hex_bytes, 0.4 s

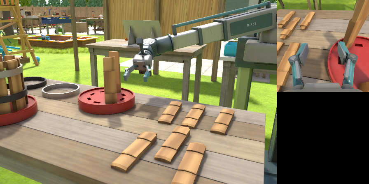R -10 249 920, -26 35 -90, -96 2 28, 66. Base. Camera 372, 0 32 95, 100 0 0

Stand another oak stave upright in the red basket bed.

72F5248757DA45F8424F5800800800
